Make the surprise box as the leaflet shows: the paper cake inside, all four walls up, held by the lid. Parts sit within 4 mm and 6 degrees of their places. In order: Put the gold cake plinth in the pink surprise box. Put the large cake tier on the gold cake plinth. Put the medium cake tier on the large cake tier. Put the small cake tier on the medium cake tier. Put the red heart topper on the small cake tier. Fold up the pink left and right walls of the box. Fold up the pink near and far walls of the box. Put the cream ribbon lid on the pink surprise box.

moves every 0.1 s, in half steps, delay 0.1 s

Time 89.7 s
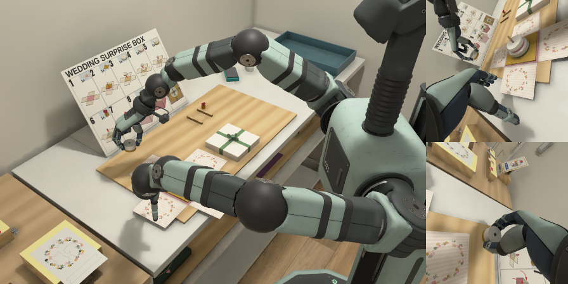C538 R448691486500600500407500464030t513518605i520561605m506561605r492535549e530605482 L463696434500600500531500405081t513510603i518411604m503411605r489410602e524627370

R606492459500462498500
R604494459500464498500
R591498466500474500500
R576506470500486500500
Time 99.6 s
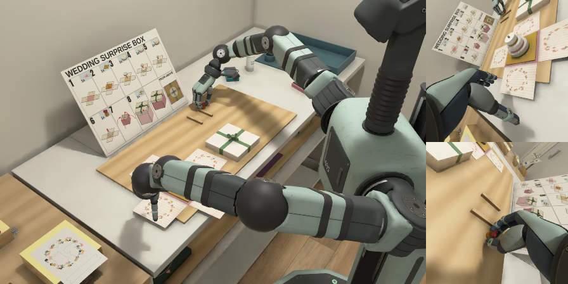C538 R495714577500600500422500438011t513527604i519553605m505549604r492534553e553635551 L463696434500600500531500405081t513510603i518411604m503411605r489410602e524627370

hold
Rr500501499
hold
hold
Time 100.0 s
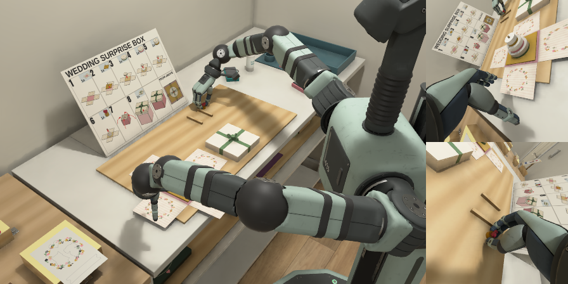C538 R495714577500600500422500438011t513527604i519553605m505548604r492535551e553635551 L463696434500600500531500405081t513510603i518411604m503411605r489410602e524627370

Rt500502500
hold
R504496497i500499500
Rm500499500
Ri500498500
Rm500498500
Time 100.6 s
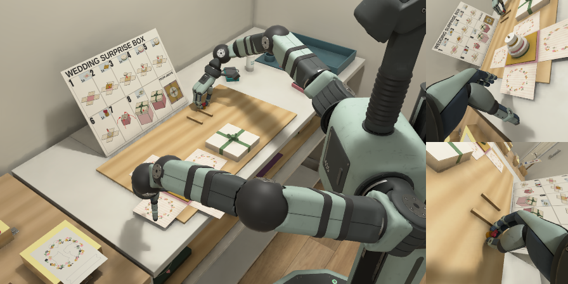C538 R496714577500600500422500438011t513528604i519553605m505548605r492535551e554635551 L463696434500600500531500405081t513510603i518411604m503411605r489410602e524627370

Rt500502500
R504492497
R504470497t500503499
R503444495t500504499i500498499
